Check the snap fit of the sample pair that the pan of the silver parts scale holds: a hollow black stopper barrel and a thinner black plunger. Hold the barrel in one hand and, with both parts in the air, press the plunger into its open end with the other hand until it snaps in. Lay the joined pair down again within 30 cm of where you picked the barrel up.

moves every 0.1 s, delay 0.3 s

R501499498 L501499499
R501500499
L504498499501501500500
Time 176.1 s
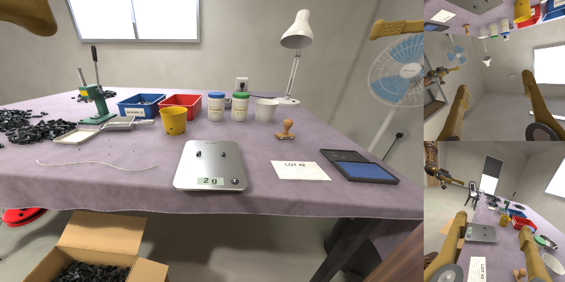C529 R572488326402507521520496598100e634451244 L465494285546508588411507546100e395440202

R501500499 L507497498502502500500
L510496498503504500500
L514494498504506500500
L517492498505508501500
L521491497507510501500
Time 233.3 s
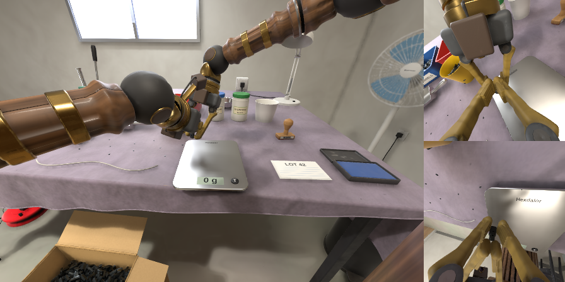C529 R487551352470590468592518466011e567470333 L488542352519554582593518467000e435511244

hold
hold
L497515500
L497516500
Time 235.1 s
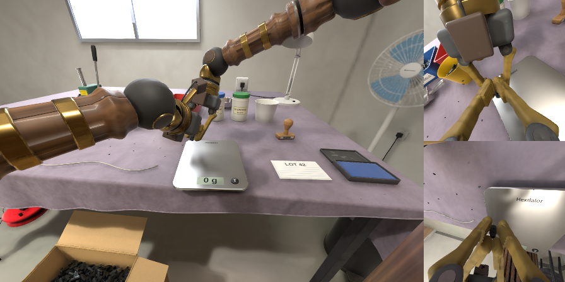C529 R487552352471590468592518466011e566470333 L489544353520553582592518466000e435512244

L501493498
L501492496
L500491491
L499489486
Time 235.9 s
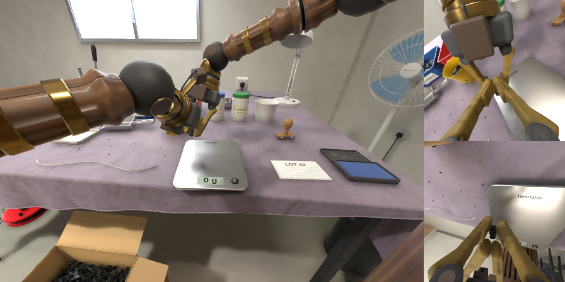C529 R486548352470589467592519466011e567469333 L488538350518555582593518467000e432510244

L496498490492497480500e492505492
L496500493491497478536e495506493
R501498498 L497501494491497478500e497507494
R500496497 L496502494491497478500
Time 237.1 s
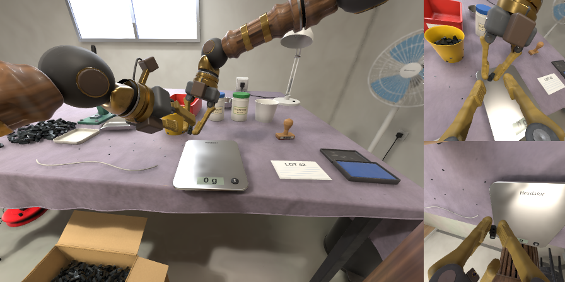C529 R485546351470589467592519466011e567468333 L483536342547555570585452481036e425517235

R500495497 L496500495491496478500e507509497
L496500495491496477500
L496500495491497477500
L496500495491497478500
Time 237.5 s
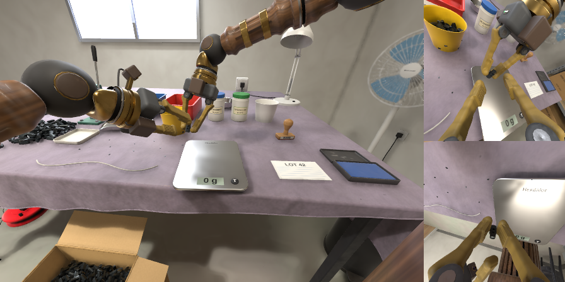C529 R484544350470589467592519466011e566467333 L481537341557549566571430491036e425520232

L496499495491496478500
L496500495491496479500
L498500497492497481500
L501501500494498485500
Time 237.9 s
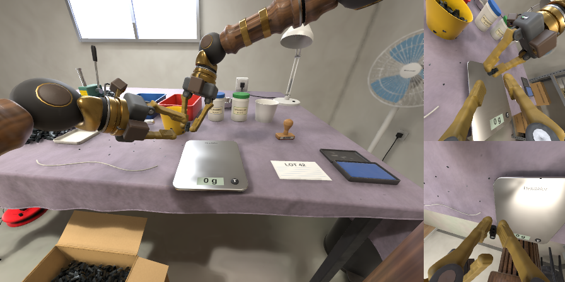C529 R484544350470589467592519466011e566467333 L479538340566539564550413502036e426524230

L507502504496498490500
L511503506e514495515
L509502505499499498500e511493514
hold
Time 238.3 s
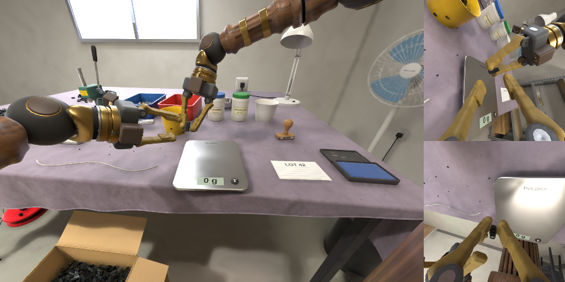C529 R484544350470589467592519466011e566467333 L478538340571531563531405511036e428526229

hold
L501498498500500500500
hold
L501498498
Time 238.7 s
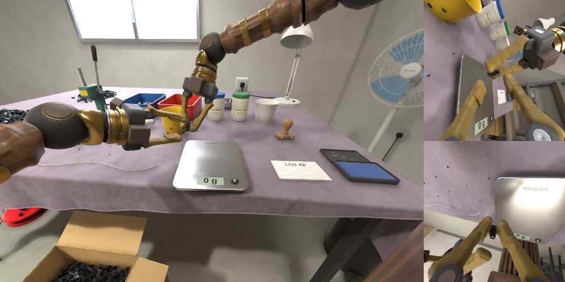C529 R484544350470589467592519466011e566467333 L481539342572529563527405513036e429525231

hold
L504499500
L508501505
L512502508
L513502510499499500500
L512502508
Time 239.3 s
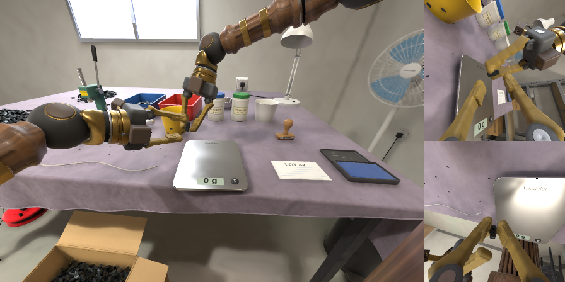C529 R484544350470589467592519466011e566467333 L482540343572529563527405512036e430525232

L509501506
L507500503
hold
hold
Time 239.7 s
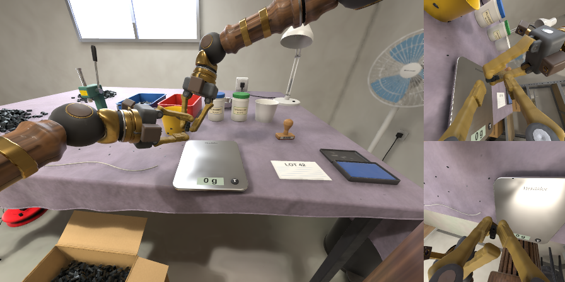C529 R484544350470589467592519466011e566467333 L485541347572529563527405513036e434524235

L501498498
L501498498500500500464
hold
hold
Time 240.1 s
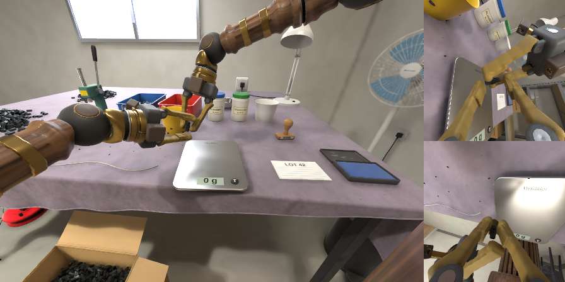C529 R484544350470589467592519466011e566467333 L486541348572529564527405513036e435523236

hold
hold
hold
hold
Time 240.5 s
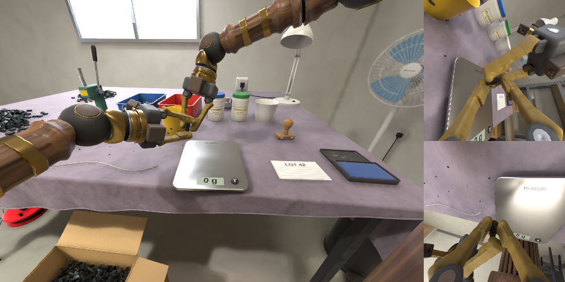C529 R484544350470589467592519466011e566467333 L486541348572529563526404514024e435523236

hold
hold
hold
hold
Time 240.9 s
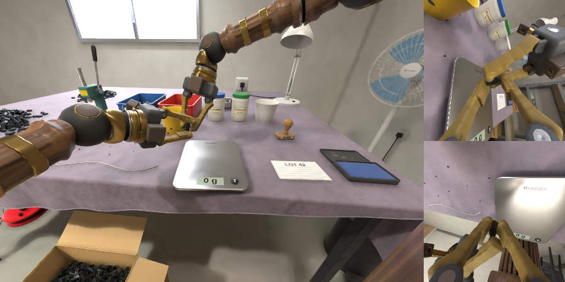C529 R484544350470589467592519466011e566467333 L486541348572529563526404513024e435523236

hold
hold
hold
hold
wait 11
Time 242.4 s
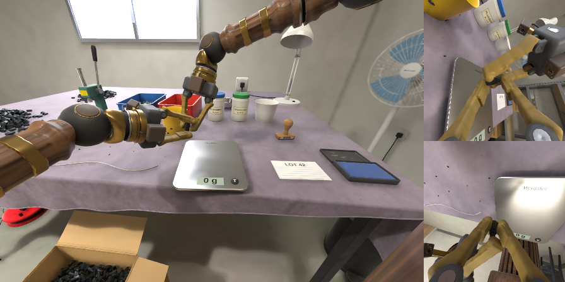C529 R484544350470589467592519466011e566467333 L486541348572529563526404513023e435523236

hold
hold
hold
hold
L500498497
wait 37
L500499497
L499502497
L498504496
L498506496e503494506
R502499498500500499500 L498506496e503494507
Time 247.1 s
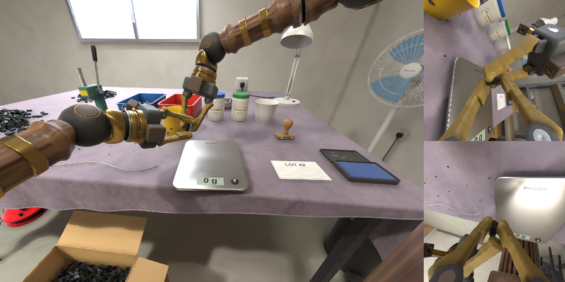C529 R484544350470589467592519466011e566467333 L486541348572528563526404513023e436523236

L497506496
L497506496
L498505497499499502500
hold
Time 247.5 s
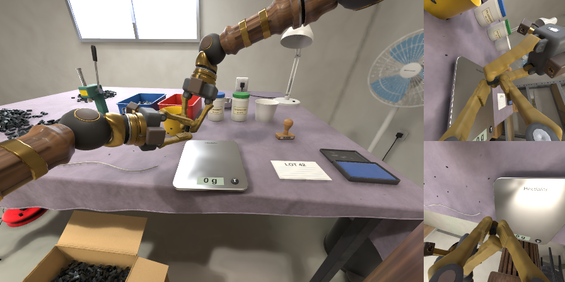C529 R484545350470590467592518466011e566467333 L486543348572527563526404513019e435523236

L498504497
hold
hold
hold
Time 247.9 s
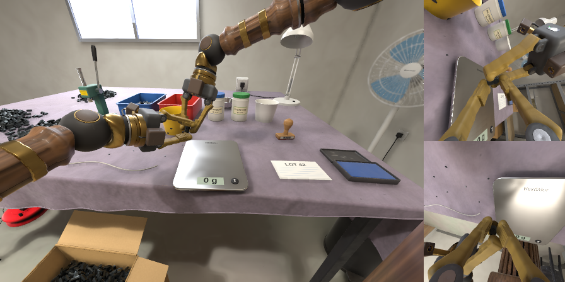C529 R484545350470590467592518466011e566467333 L486543347572528563526404512019e435523236

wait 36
L498500497
L499497498
L500495498
L501494499
hold
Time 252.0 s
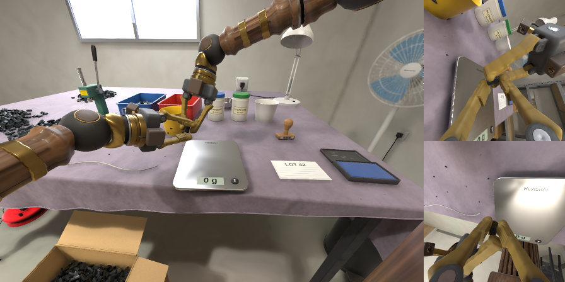C529 R484545350470589467592518466011e566467333 L486543347572528563526404512019e434523236

hold
hold
hold
L500497497500500501514
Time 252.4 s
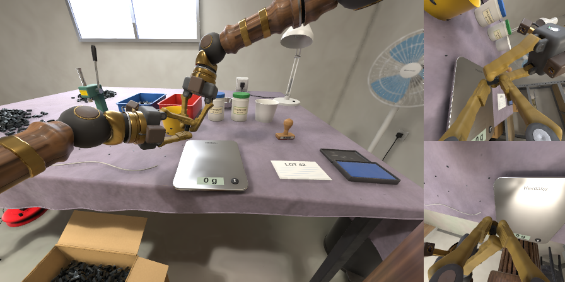C529 R484544350470589466592519466011e566467333 L486542348572529563526404513019e434522236

hold
hold
hold
hold
hold
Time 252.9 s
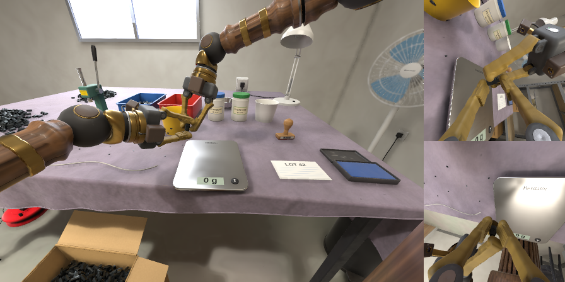C529 R484544350470589467592518466011e566467333 L486541348572529563527405513033e434522236

hold
L497497495
L493495491
L488493486
L483490482
R502500498503500499500 L476484480e483499489
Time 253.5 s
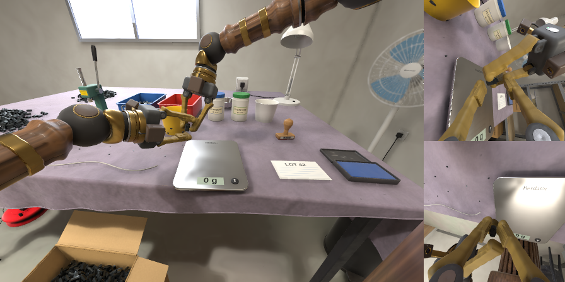C529 R484544350470589467592518466011e566467333 L486541347572529563527405513033e432522236

R503500498507499498500 L470478478e479497487
R504500497512499497500 L468473480e479494489
R504501497516499496500 L470472482500500500500
R505502497520498494500 L475473487
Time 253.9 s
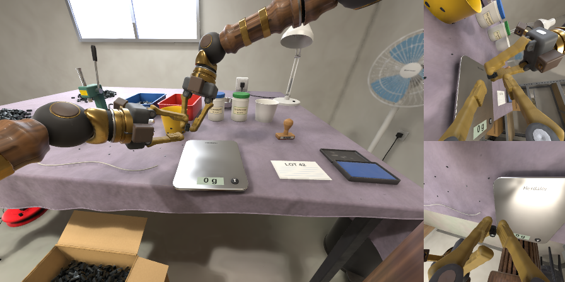C529 R484544350471590468592518467011e566466333 L479538342572529563527405513033e424522230

R506502497522498493500 L480478490
R506502496524498493500 L487485493
R506502496524498493500
R506502496524498493500
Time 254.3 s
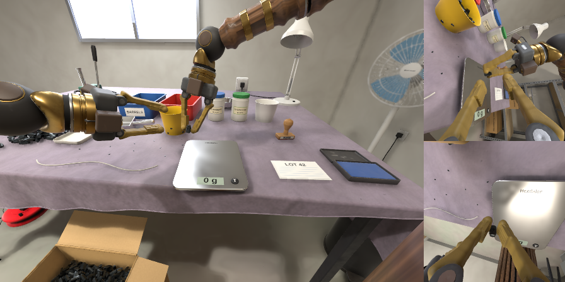C529 R485545350476596485594519472011e567460332 L469529337572529564527405513033e416519226

R506501497524497493500
R506501497524497493500
R506501496525498493500
R506501496525498493500
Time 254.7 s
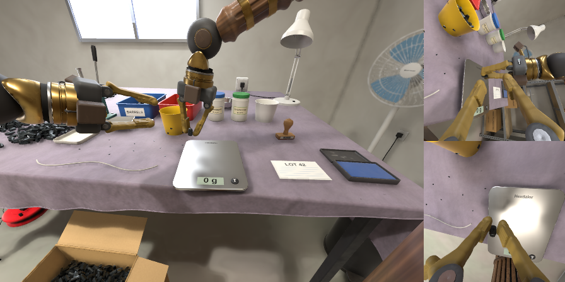C529 R487546349484598511596518479011e562452331 L467527336572529563527405513033e415519225

R505501496525498494500
R505501497524498494500
R505501496524498494500
R505500496524498493500
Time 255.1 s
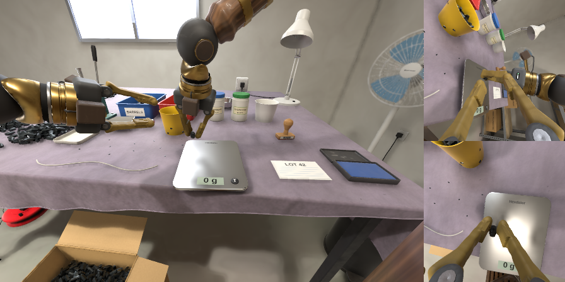C529 R488546348491592537598515487011e554447329 L467527336572529563527405513033e415519225

R505500496524498493500
R505500496524498493500
R505499496524498493500
R505501495524498493500
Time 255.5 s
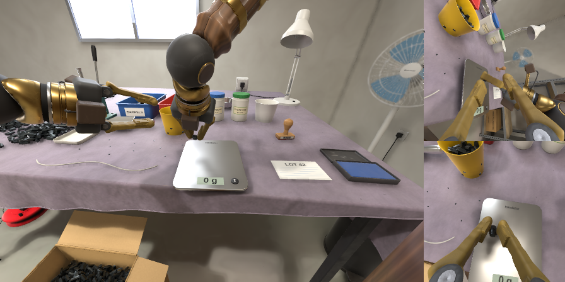C529 R490547347496579561599510492011e542448328 L467527336572529563527405513033e415519225

R504504495523498494500
R503511496519498495500
R503517496513498497500
R502520497508499498500
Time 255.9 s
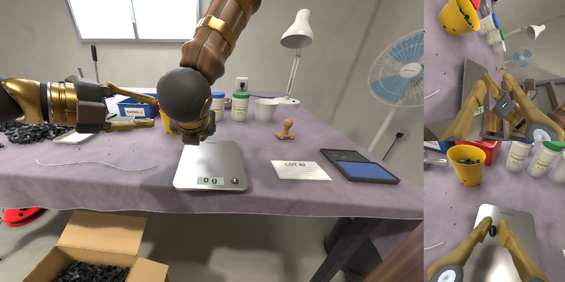C529 R491547346500560580600504497011e527454326 L467527336572529563527405513033e415519225

R502520498
R501516498
R501512499
R501507499
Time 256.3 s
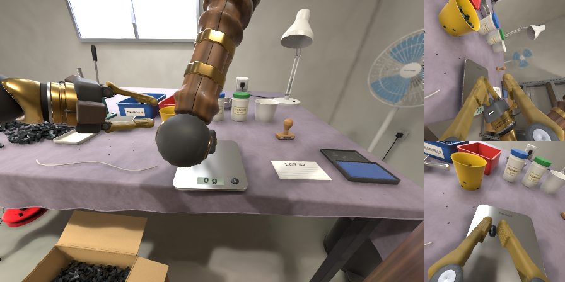C529 R492553346501547588600500499011e519463324 L467527336572529563527405513033e415519225

hold
hold
hold
hold
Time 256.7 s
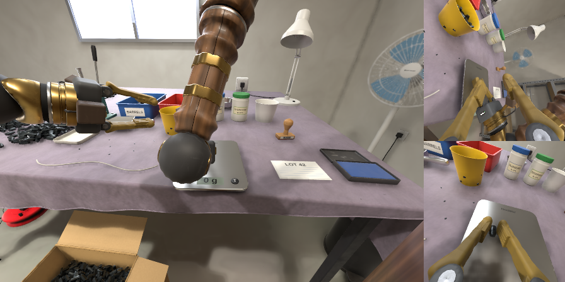C529 R491557346501547588600500499011e518466324 L467527336572529563527405513033e415519225

hold
hold
L501498499
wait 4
R502500498
hold
R502500499500500500513
R501500499
hold
hold
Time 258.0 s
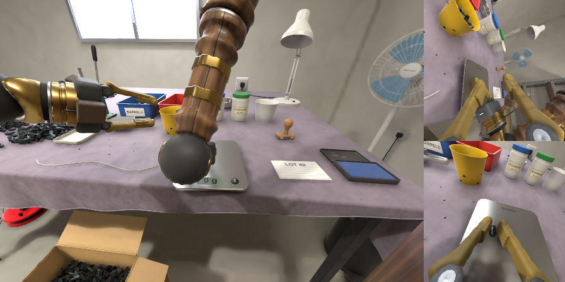C529 R492557346501547588600500499011e519466324 L467527337572529563527405513033e415518226

hold
hold
R501498499
R501493499
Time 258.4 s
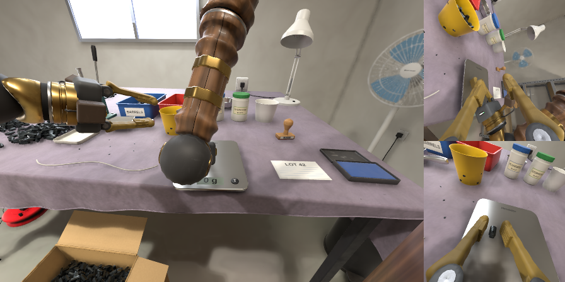C529 R492557346501547588600500499024e519466324 L467527337572529563527405513033e415518226

R501485498
R501476495498500500500
R501468491497500500516
R501460486494500500500
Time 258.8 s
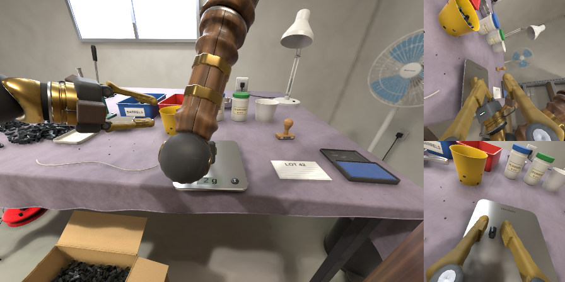C529 R492555346501547588600500499024e519465324 L467527337572529563527405513033e415518226

R501457482492500500500
R501460482492500500500
R501467484493500500500
R501479489
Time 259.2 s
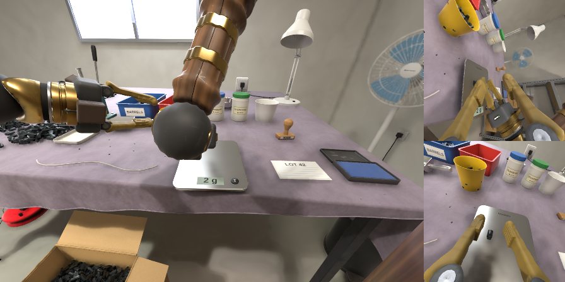C529 R492544342501552585600500499040e524453324 L467527337572529563527405513033e415518225

hold
hold
hold
R501499498
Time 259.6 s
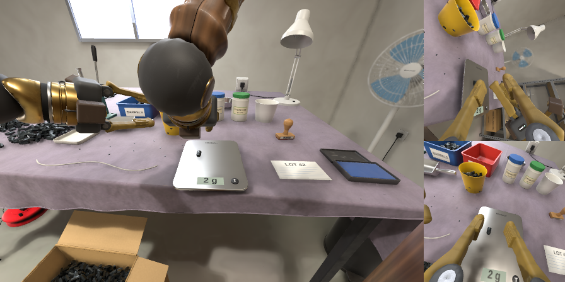C529 R491535338500557582600500499040e529445323 L467527337572529563527405513033e415519226

hold
hold
hold
hold
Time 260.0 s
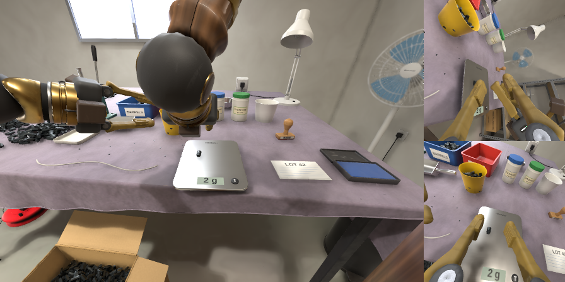C529 R492535338501557582600500499040e529445323 L467527337572529563527405513033e415518226

hold
hold
hold
hold
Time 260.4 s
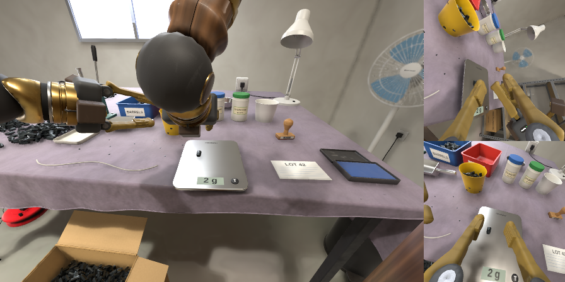C529 R491535338501557582600500499040e529445323 L467527337572529563527405513033e415518226

done
